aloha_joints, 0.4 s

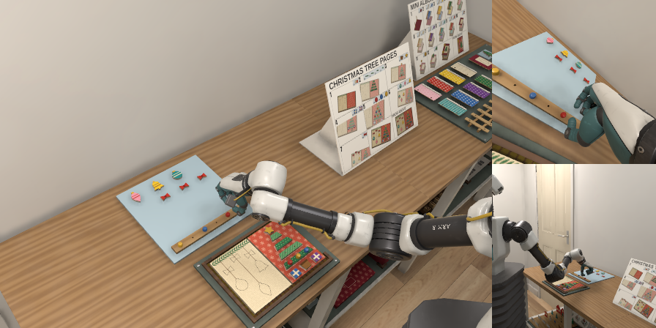R joints 19 27 82 2 -73 42, 511 -487 41, -1 0 -100, 72 -69 0, 11, tips 17 28 106, 18 65 108, 7 43 74, -10 40 66, -21 39 60. Torso joints 365. Base. Camera 502 309 1008, -1 -71 -71, -99 -7 9
[0.329, 0.479, 1.438, 0.038, -1.267, 0.727, 0.12, 0.017, 0.028, 0.106, 0.018, 0.065, 0.108, 0.007, 0.043, 0.074, -0.010, 0.040, 0.066, -0.021, 0.039, 0.060, 0.365, 0.000, 0.000, 0.000]

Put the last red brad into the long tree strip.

[0.332, 0.465, 1.424, 0.024, -1.256, 0.727, 0.12, 0.017, 0.028, 0.107, 0.017, 0.065, 0.108, 0.006, 0.044, 0.074, -0.010, 0.040, 0.066, -0.021, 0.039, 0.060, 0.365, 0.000, 0.000, 0.000]
